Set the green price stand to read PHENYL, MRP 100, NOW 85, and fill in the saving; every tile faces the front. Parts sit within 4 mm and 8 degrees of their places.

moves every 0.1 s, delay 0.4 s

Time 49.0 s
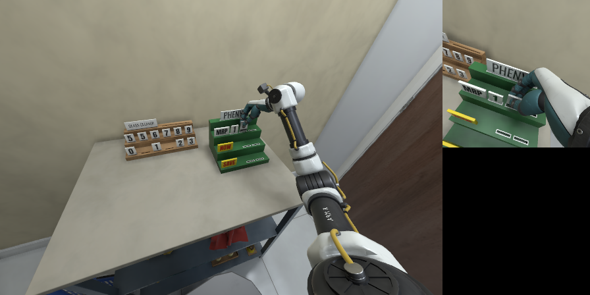C541 R530589396458591492470495595000t515540624i523554625m506554626r490543556l478542551e574593312 E472535

R499504499
R500503498
R500501498
hold
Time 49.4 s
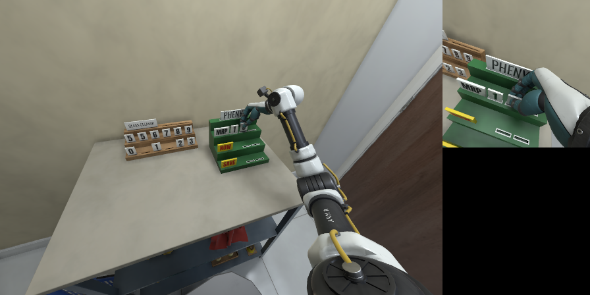C541 R530591396458591492470495595000t515540624i523554625m506554626r490543556l478542551e575594312 E472535

R499500499
hold
R500498499
hold
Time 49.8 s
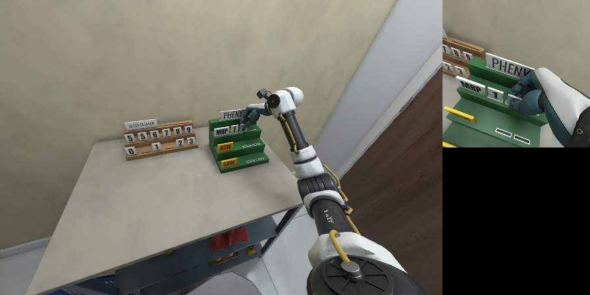C541 R530592396458591492470494595000t515540624i523554625m506554626r490543556l478542551e576594311 E472535

hold
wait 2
R499499498t500507497i499495498m500496498
R499500498t501500500i500500501m500499500
Rt500498500i500502500m500502500
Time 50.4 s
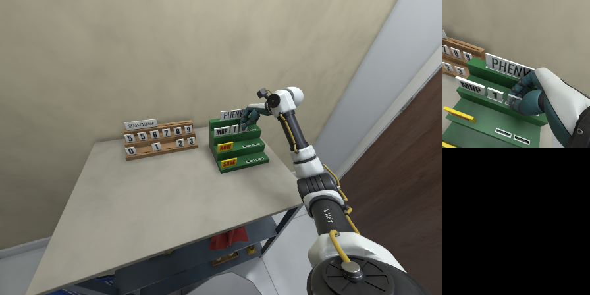C541 R531592396458591492470495595000t515540624i523554625m506554626r490543556l478542551e575594311 E472535

Rt500496500i500504500m500505500
Rt500495500i500506499m500507500r500499502l500499501
Rt500496500m500505500r500500504l501497503
Rt500498500r500499504l500499504
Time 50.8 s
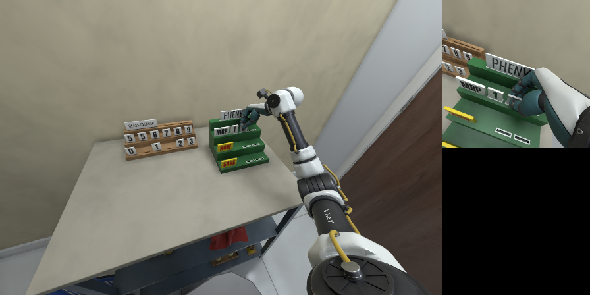C541 R531592396458591492470495595001t515538624i524554626m506554626r490543556l478542551e576594311 E472535

Rr500498506l500499503
Rr500498505l501499505
R500497498m501502500r500499504
R500490497t500497500i500503500m501506500l501500504
